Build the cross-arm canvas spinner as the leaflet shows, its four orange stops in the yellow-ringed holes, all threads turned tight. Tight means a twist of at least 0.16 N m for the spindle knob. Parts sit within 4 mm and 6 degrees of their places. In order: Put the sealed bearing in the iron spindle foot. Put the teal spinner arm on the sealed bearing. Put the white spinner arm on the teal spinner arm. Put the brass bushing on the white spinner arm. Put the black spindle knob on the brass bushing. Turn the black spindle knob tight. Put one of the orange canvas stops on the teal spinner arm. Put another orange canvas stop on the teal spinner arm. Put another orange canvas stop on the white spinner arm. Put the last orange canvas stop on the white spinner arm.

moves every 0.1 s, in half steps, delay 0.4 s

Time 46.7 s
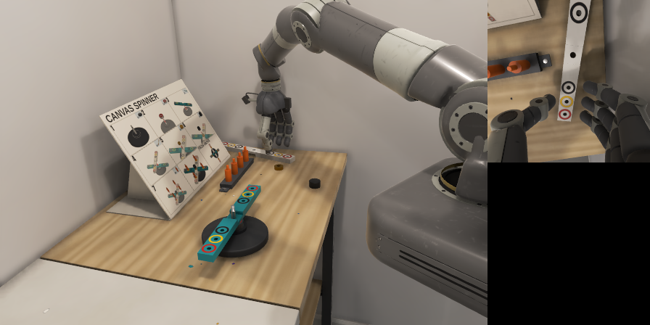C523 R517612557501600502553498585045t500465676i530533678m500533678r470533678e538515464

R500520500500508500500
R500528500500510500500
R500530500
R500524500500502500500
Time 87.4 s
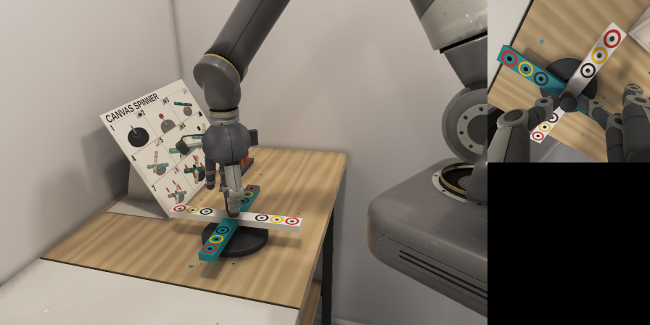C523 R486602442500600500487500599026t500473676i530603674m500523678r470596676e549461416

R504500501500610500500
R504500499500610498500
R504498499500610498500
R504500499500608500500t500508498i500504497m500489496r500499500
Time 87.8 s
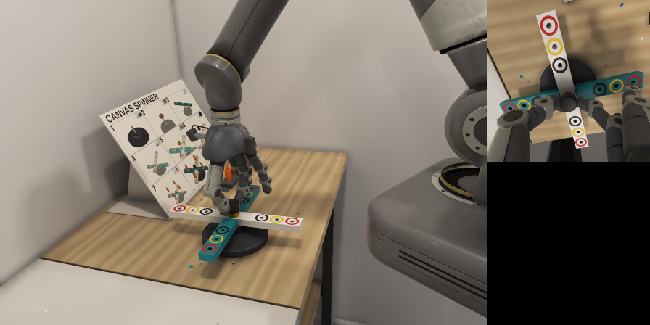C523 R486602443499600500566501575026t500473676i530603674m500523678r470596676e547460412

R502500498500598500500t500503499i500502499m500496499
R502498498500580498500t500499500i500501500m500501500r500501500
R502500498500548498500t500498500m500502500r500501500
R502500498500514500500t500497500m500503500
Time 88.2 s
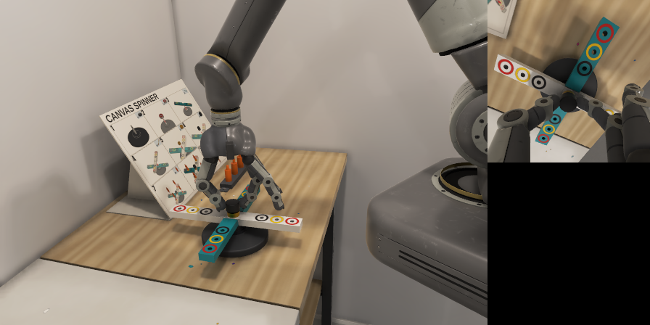C523 R487602443499600500600501500026t500473676i530603674m500523678r470595676e543460406

R500500500500474500500t500497500i500499500m500503500
R500500500500440500500i500502499m500504500r500503498
R500500500500414500500i500504498r500507497e515498524
R500500502500398500500i500513491r500516491
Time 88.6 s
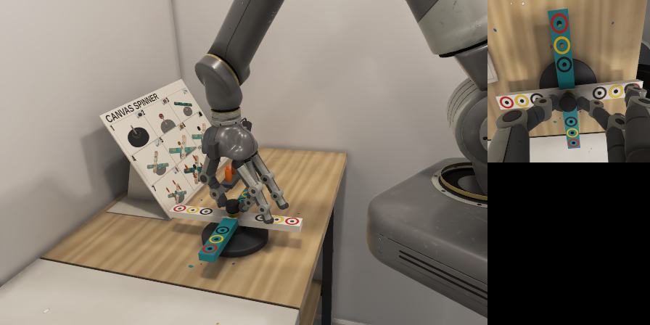C523 R487602442500600500588500453030t500471676i530603674m500524678r470596676e541460402

R500498502500392500500i500514490r500519488
R498500500500390500500i500510493r500516489
R496500499500390500500r500513490
R498500502500390500500i500506495r500508493
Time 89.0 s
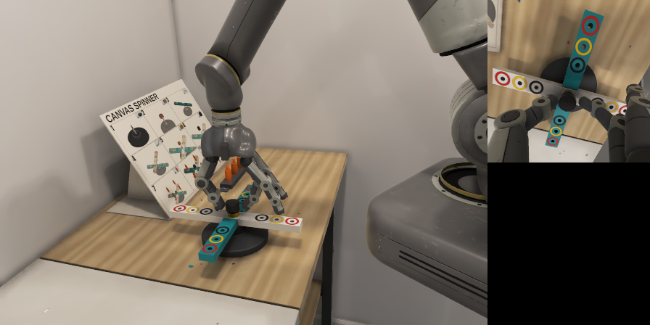C523 R487602442500600500600500501037t500468676i530606671m500528678r470601673e543460405

R498500502500390500500i500507494r500505496
R498500500498392500500i500507494r500503498
R500500498498392500500
R500500498500390500500e518504531
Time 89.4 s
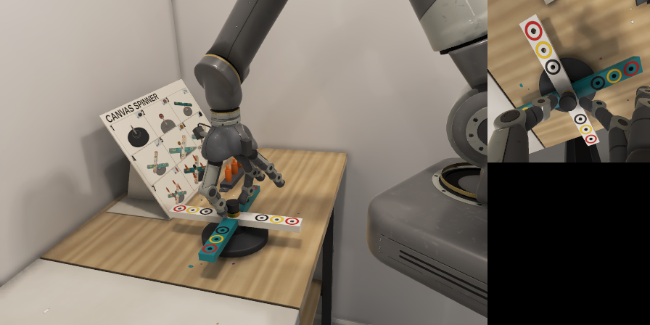C523 R486602442500600500565500576037t500468676i530617664m500529678r470620660e546460410

R500500498500390500500
R500500500498390500500
R500500498498390500500
R500500498500390500500
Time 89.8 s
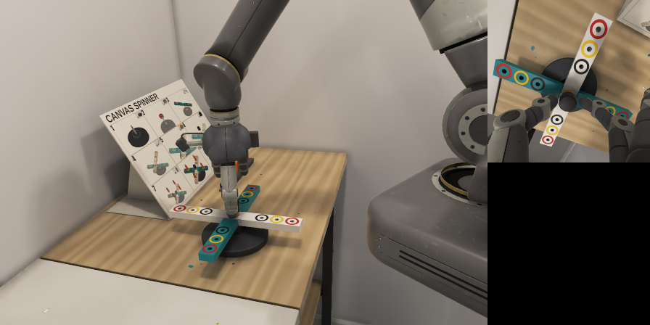C523 R486602442500600500487500599037t500468676i530624657m500529678r470625657e548461415

R500500498500392500500
R500500498500392500500
R502500500500390500500
R502500500500390500500
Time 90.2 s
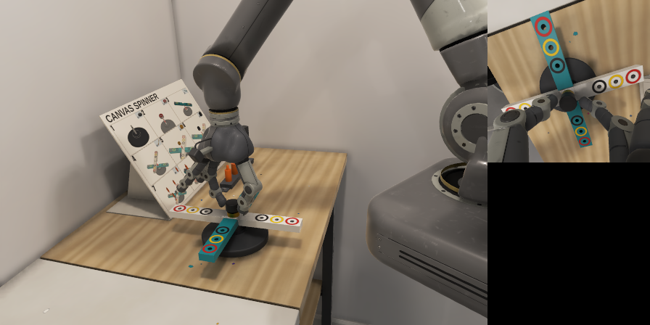C523 R486602442500600499417500555037t500468676i530625657m500529678r470625657e552462422

R502500500500390500500
R502500498500390500500
R502500500500392500500e517514535
R502500500500392498500
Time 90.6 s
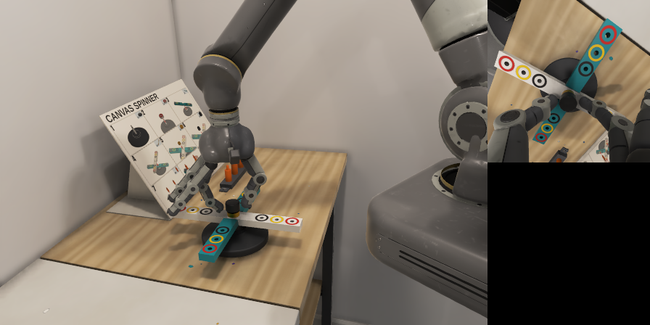C523 R486602442500600500403500474037t500468676i530625657m500529678r470625657e555463427

R502500502500392498500
R502500500500394500500
R502500500500396500500
R502500502500396500500t500502500m500499500
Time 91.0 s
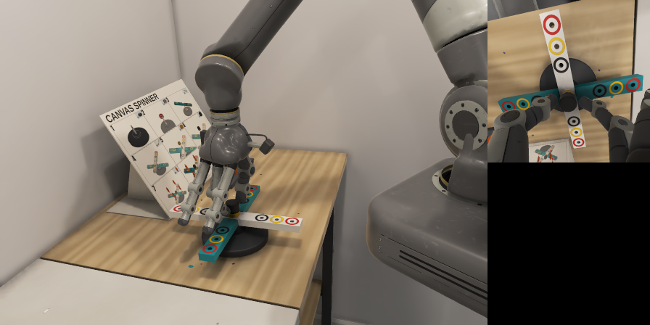C523 R487602442500600500455500411037t500468676i530625657m500529678r470625657e558465433

R500500502500396500500t500505500m500495500
R500500500500396500500t500505500e525534550
R500500500500404500500t500505500m500495500e534552570
R499500504500416500500t500500499m500495500
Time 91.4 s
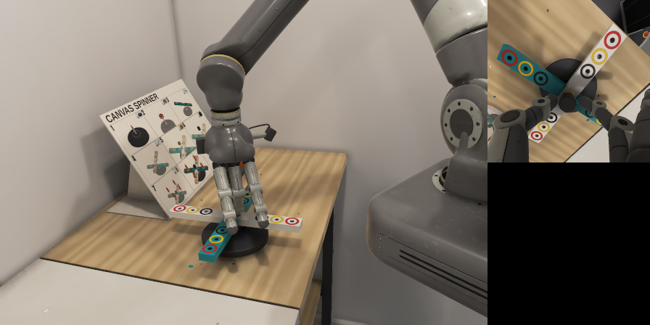C523 R487602442500600501534501406037t500468676i530625657m500529678r470625657e562468440

R500500500500442500500m500495500
R499500496500476500500t500504499m500496499
Rt500509498i500496503m500491496r500496503
Rt500512497i500492507m500486494r500492507
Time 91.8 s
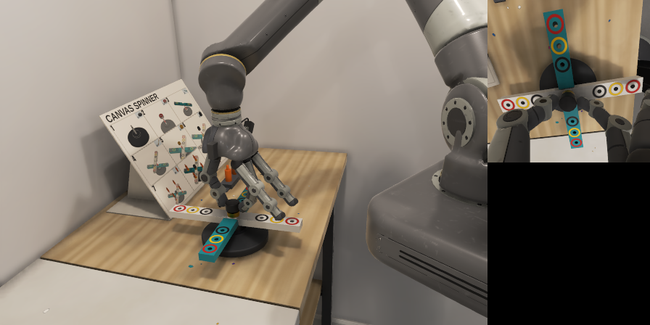C523 R487602442500600501590501456029t500472676i530625657m500524678r470625657e567476450

Rt500509498m500489496r500493506
R502500500500520500500t500504499i500492506m500495498r500492506
R502500498500548500500i500493505r500493505e495494493
R502500498500574498500t500505499m500493498
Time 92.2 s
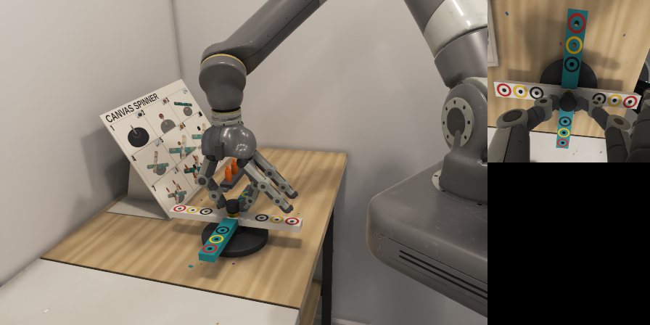C523 R487602442499600501596501473027t500473676i530622659m500523678r470622659e569478453

R503500496498592498500t500506498i500493505m500491497r500493505e471462449
R500500498500600500500t500508498i500492505m500489497r500492505e467452433
R500498498500604500500t500509497m500489496
R500500498500604500500t500510497i500496502m500486495r500496502
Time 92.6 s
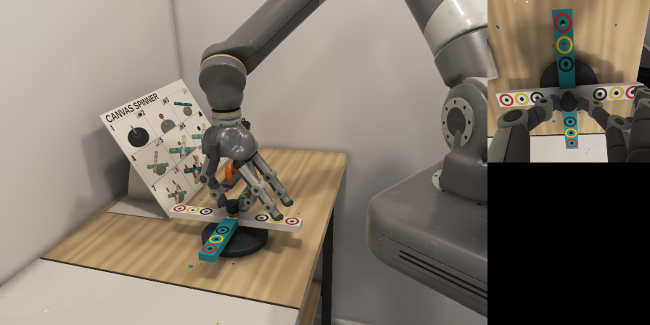C523 R487602442500600501587501450027t500473676i530613667m500523678r470613667e568477452

R500500498500604500500i500495502r500495502
R498498498500606500500i500495503r500495503
R498498500500608500500i500494503r500494503
R498498500500610500500
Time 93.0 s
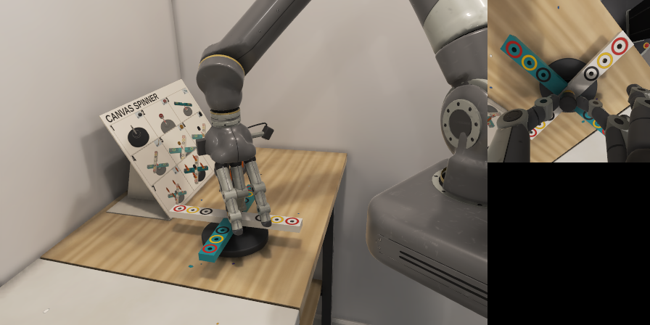C523 R487602442500600500528500404026t500473676i530605672m500522678r470605672e563470442

R498498500500610500500
R498500500500608500500i500497501r500498501
R498500502500610502500
R500498502500610502500
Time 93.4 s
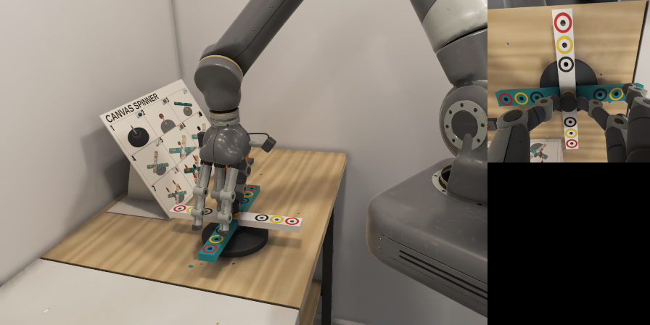C523 R487602442501600500448501414026t500473675i530599675m500522678r470599675e559466435

R500498502500610500500
R500500502500610500500
R500500502500610500500
R500498502500610500500
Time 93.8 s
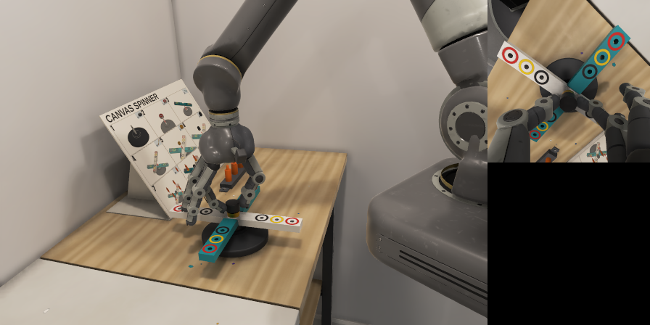C523 R486602442500600500402500482026t500473676i530595676m500522678r470596676e555464428

R502498502500610500500e491494480
R502500502500610500500
R502500502500610500500
R502498502502610500500
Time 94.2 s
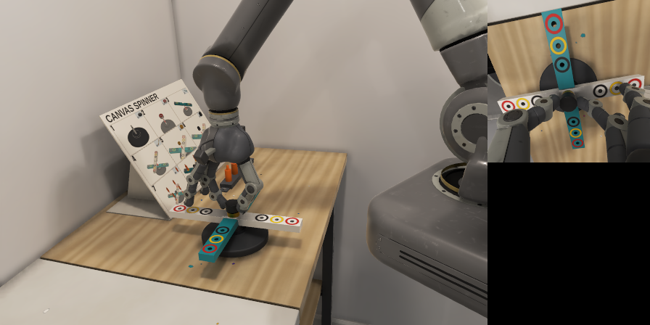C523 R486602442500600499421501562026t500473676i530595676m500522678r470596676e551462422

R504500503502608500500
R504500503502608500500
R504498501500610500500
R504498501500610500500
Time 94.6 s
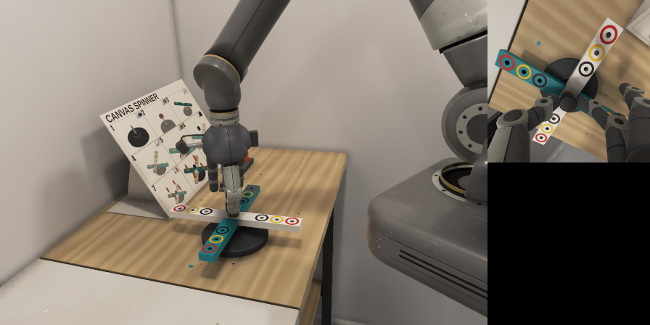C523 R486602442500600499494501600026t500473676i530595676m500522678r470596676e549461417

R504500501500610500500
R502500498500610500500
R502498498500610498500e489500478
R502498498500606498500t500506498m500491497r500499500
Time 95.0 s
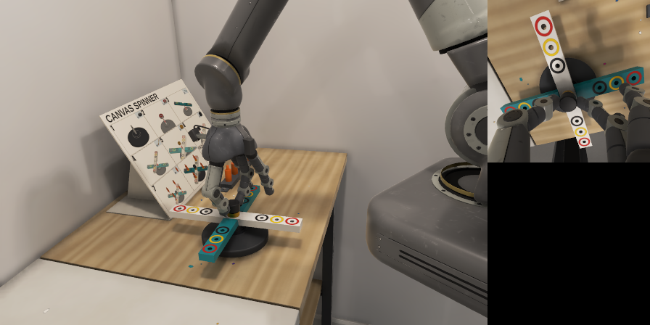C523 R486602443499600500571501571026t500473676i530595676m500522678r470596676e546460411

R502500498502594500500t500501500m500498500r500499500
R502500498502572500500t500499500m500501500r500501500
R502500500500538498500t500498500m500502500r500501500
R500500500500500498500t500497500m500503500
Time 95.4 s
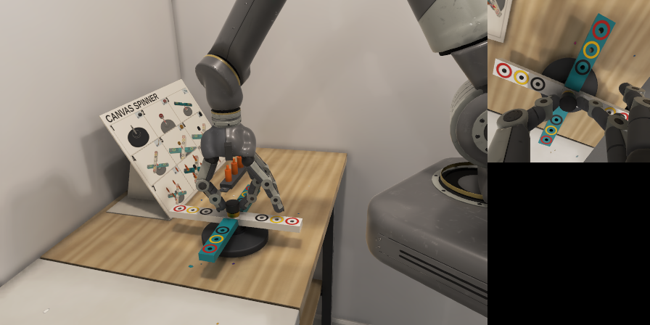C523 R487602442500600500600500494026t500473676i530595676m500522678r470596676e543460406

R500500500500462500500m500503500
R500500500500434500500i500502499m500503500r500502499
R500500502500410500500i500515492m500503500r500515492
R500500502500394500500i500517491r500517490
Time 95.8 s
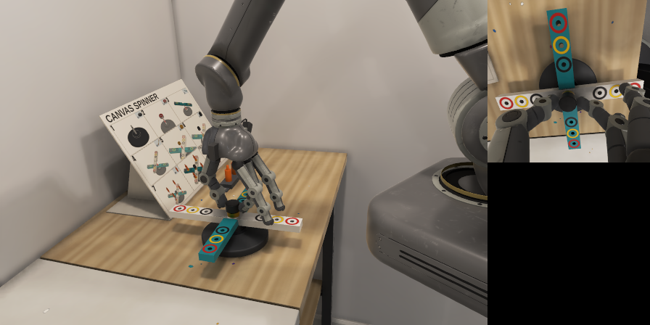C523 R487602442500600501588500453030t500470676i530595676m500524678r470596676e541460402

R500498502500390500500i500516490r500514491
R498498502500390500500i500516489m500501500r500506495
R498500500498390500500i500513490r500515488
R498500500498390500500e517504533
